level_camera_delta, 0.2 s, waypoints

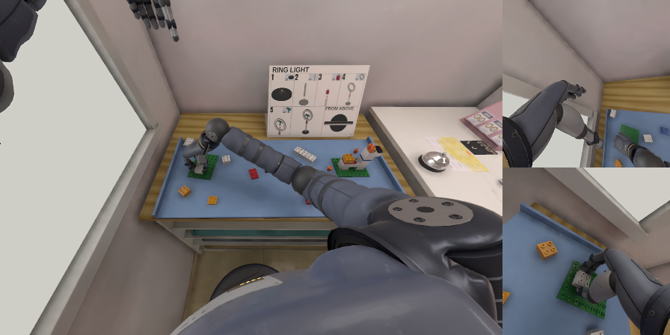R -207 532 399, 0 100 0, -98 -1 20, 27, tips 16 26 124, 24 67 125, 7 68 125, -10 43 56, -22 42 51. L -198 118 493, 0 100 0, 56 0 -83, 96, tips 15 12 123, 21 -106 124, 4 -106 125, -13 -107 122, -28 -104 102. Head -24 53. Camera 1429, 0 80 60, 100 0 0

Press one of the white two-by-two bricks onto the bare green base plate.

R500504500500500500485t504518495i498491498m500492497r500500500l501499501 L500500500
